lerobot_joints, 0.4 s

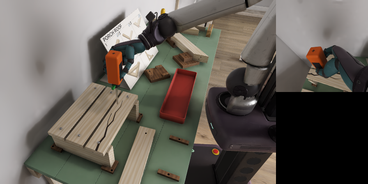R joints 28 -1 15 119 82 36 -34, 522 62 315, 28 77 -58, 94 -34 0, 36, tips 16 19 125, 24 69 125, 6 71 125, -10 43 56, -22 41 51. Torso joints 603. Base. Camera 420 599 721, 3 -74 -67, -100 -5 0
{"j1.pos": 28.1, "j2.pos": -1.2, "j3.pos": 15.3, "j4.pos": 119.5, "j5.pos": 82.1, "j6.pos": 35.5, "j7.pos": -34.3, "grip.pos": 38, "thumb_x.pos": 16.5, "thumb_y.pos": 18.8, "thumb_z.pos": 124.6, "index_x.pos": 24.2, "index_y.pos": 69.4, "index_z.pos": 124.9, "middle_x.pos": 6.3, "middle_y.pos": 70.7, "middle_z.pos": 124.9, "ring_x.pos": -9.9, "ring_y.pos": 43.2, "ring_z.pos": 55.6, "little_x.pos": -21.7, "little_y.pos": 41.5, "little_z.pos": 50.9, "t1.pos": 603.5, "forward.pos": 0.0, "left.pos": 0.0, "turn_left.pos": 0.0}

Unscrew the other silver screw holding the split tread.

{"j1.pos": 18.1, "j2.pos": 4.3, "j3.pos": 23.9, "j4.pos": 116.1, "j5.pos": 91.5, "j6.pos": 18.2, "j7.pos": -36.4, "grip.pos": 22, "thumb_x.pos": 21.5, "thumb_y.pos": 51.8, "thumb_z.pos": 114.6, "index_x.pos": 22.2, "index_y.pos": 53.4, "index_z.pos": 120.3, "middle_x.pos": 5.4, "middle_y.pos": 56.1, "middle_z.pos": 119.1, "ring_x.pos": -10.1, "ring_y.pos": 43.5, "ring_z.pos": 55.4, "little_x.pos": -21.3, "little_y.pos": 41.5, "little_z.pos": 50.9, "t1.pos": 603.6, "forward.pos": 0.0, "left.pos": 0.0, "turn_left.pos": 0.0}
